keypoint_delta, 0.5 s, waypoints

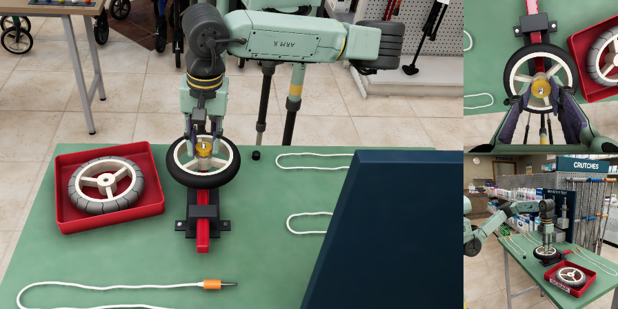R -26 552 623, 0 100 0, -100 0 8, 34. Camera 670, 4 68 73, 100 -6 0

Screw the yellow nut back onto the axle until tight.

R499500501490500497511500502
